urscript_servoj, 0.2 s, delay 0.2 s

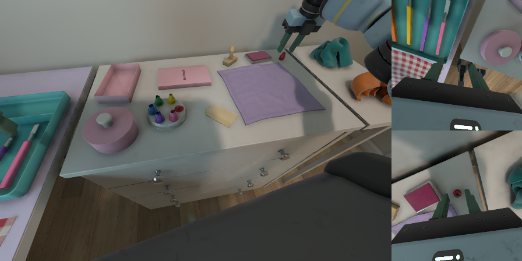R joints 132 44 -83 35 83 -89 6, 680 -546 864, 18 -4 -98, -26 -97 -1, 37. L joints 146 54 -82 113 -70 107 -117, 453 260 957, 1 0 -100, 0 -100 0, 60. Torso joints 252. Base. Head -18 55. Camera 229 -22 1141, 55 -18 -82, -31 -95 0
servoj([2.3068, 0.7685, -1.4443, 0.6193, 1.4421, -1.5620, 0.1094]) # right
rq_move(168) # right
servoj([2.5439, 0.9491, -1.4278, 1.9771, -1.2201, 1.8667, -2.0434]) # left
rq_move(116) # left
set_torso([0.252])
set_base([0.000, 0.000, 0.0000])
set_head([-0.3139, 0.9598])

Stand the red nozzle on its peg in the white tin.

servoj([2.2842, 0.7782, -1.4390, 0.6403, 1.4402, -1.5452, 0.1298]) # right
